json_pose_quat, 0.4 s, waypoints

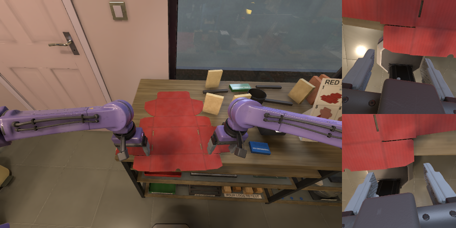R 415 -195 886, -1 8 -100, 10 -99 -8, 80. L 405 135 886, -1 -9 -100, -5 -100 9, 80. Base. Head 0 47. Camera 130 0 1394, 68 0 -73, 0 -100 0
{"right": {"position": [0.415, -0.195, 0.886], "rotation": [0.042, -0.998, -0.049, 0.004], "gripper": 0.080}, "left": {"position": [0.405, 0.135, 0.886], "rotation": [0.043, 0.999, -0.023, -0.003], "gripper": 0.080}, "base": [0.000, 0.000, 0.000], "head": [0.001, 0.820]}

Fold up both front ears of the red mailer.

{"right": {"position": [0.418, -0.194, 0.841], "rotation": [0.043, -0.998, -0.049, 0.002]}, "left": {"position": [0.409, 0.135, 0.840], "rotation": [0.043, 0.999, -0.023, 0.001]}}
